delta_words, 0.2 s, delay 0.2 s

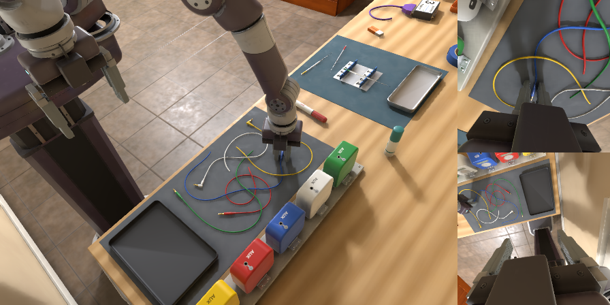R -263 341 388, 0 100 0, -72 0 -69, 94. L 63 708 556, 1 100 3, -97 0 23, 17. Camera 720, -9 77 63, 99 12 0

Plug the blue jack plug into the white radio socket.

R right 0 tipaway 0 L left 1 close 17
